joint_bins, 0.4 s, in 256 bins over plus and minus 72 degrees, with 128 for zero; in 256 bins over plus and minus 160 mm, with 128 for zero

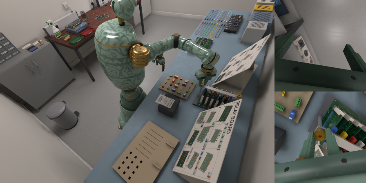R joints 87 -19 84 112 58 118 153, 385 -457 975, 0 -1 -100, 96 -27 1, 23. L joints 14 -3 -23 91 43 -122 65, 398 105 706, 0 0 -100, 0 100 0, 110. Torso joints 326. Base. Camera -166 -869 1697, 16 62 -77, 89 -42 -15

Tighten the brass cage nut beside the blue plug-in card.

129 128 129 129 129 127 120 89 128 128 128 128 128 128 128 255 128 128 128 128
